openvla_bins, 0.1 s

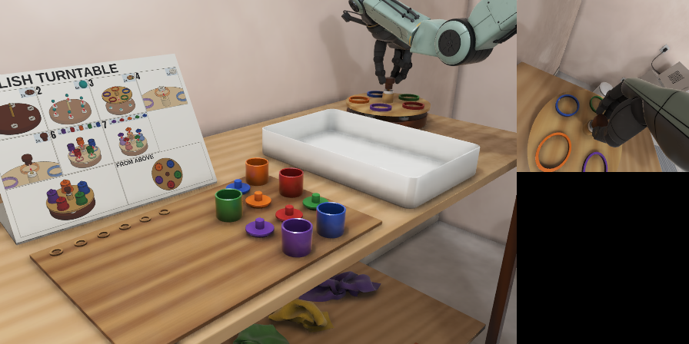R 391 -282 1486, 1 93 36, 91 -16 39, 26, tips 19 32 149, 31 76 149, 8 78 150, -13 52 67. Base. Camera 1245, -1 -92 -38

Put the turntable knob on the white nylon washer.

128 128 128 129 129 129 59 128 128 128 128 128 128 128 128 128 128 128 128 128 128 128
